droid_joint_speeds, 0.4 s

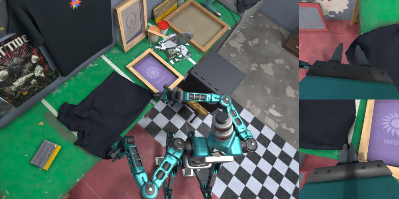R joints 93 -16 -92 68 -109 44 31, 452 308 65, 33 66 -67, 89 -45 0, 6. L joints 73 145 -87 130 -116 88 113, 30 611 27, -31 47 -83, 83 56 0, 38. Torso joints 11. Camera -128 555 1319, 39 -15 -91, -5 -99 14

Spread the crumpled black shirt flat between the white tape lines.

[0.00, 0.00, 0.00, 0.00, 0.00, 0.00, 0.00, 0.95, -0.05, 0.08, 0.67, -0.03, 0.44, 0.40, -0.25, 0.60, -0.002]
